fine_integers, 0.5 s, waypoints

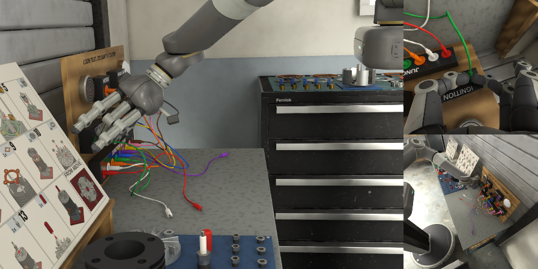R 719 210 155, 61 34 -71, -10 93 36, 3, tips 0 -15 159, 30 100 175, 0 11 161, -30 95 177. Base. Camera 274 1131 411, 22 -94 -24, -97 -22 -3
71934,20976,15476,294,24226,4950,270,0,-1518,15890,3034,10004,17463,0,1081,16100,-3034,9450,17664,0,0,0

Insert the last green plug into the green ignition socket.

72236,21136,15587,290,24180,4971,1472,0,-2070,15872,3034,11204,16763,0,1834,16095,-3034,10950,16864,-5,0,2
